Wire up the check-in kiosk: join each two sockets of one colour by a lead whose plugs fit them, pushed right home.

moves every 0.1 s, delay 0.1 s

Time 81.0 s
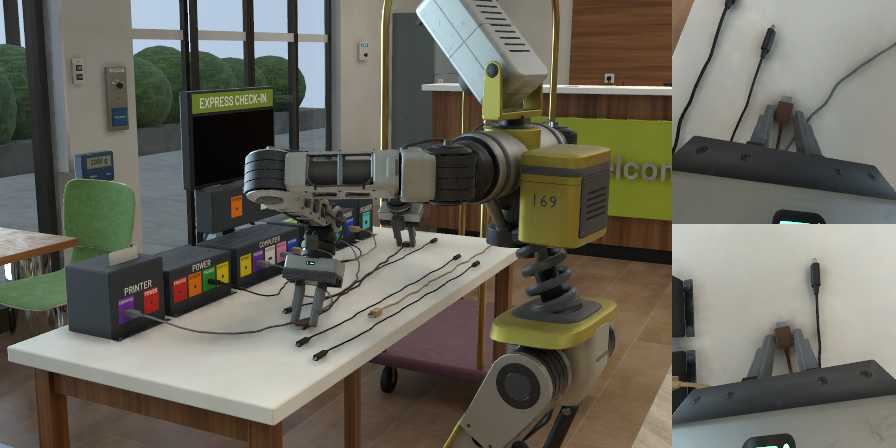C512 R547632824518587546594500465028e596556768 L483632648482587454407500537028e471555611

hold
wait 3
R499495499 L500495500
R499487499500499500500 L500488501
R499477498500497500500 L500478504500503500500
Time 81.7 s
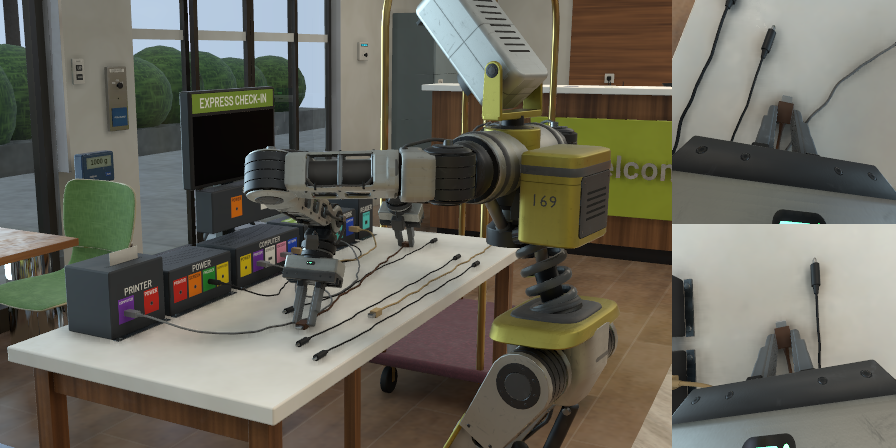C512 R547632824518587546594500465020e596556768 L483632648482587454407500537020e471554611

R498472496500495500500 L498471507500507500500e501480503
R495471496500491500500 L492470513500512500500e502480506
R492473495500488500500e511485501 L486473520499516500500
R490475495500486500500e511484500 L482475526499518500500
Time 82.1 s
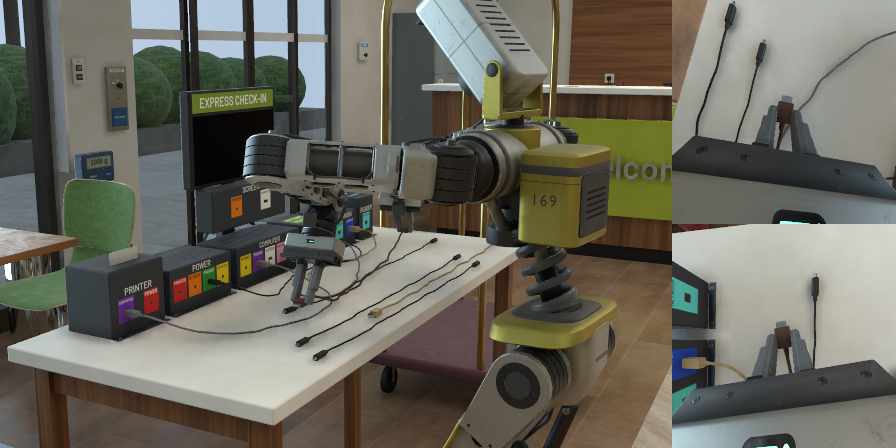C512 R545620822513587548596500473020e601550769 L482620651477587456412500547020e472547612

R489475494500485500500 L480476529500518500500
R489478492500485500500 L481479532501518500500
R488479490500485500500 L483481535501519500500
R488480488500486500500 L485484536500519501500
